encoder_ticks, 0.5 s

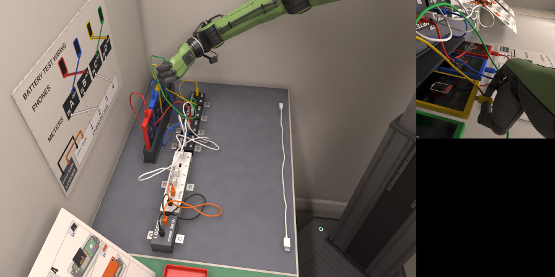R joints -18 59 44 44 -10, 376 -687 172, 67 -59 -45, 68 73 7, 2, tips 17 34 106, 18 57 109, 7 45 63, -10 43 55. Torso joints 881. Base. Camera 789 108 824, -42 -54 -73, -79 61 0
1847,2724,2551,2546,1938,2,17,34,106,18,57,109,7,45,63,-10,43,55,881,0,0,2048

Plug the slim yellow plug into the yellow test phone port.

1847,2723,2547,2551,1936,0,18,44,101,20,47,103,7,45,63,-10,43,56,881,0,0,2048
